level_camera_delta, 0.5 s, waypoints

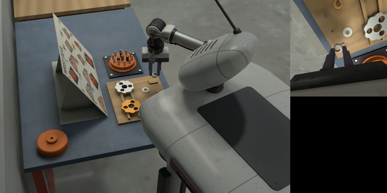R 60 1121 1355, 0 100 0, -100 0 -5, 22. Base. Camera 1208, 1 68 73, 100 -2 0

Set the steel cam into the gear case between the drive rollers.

R463465540500559500490
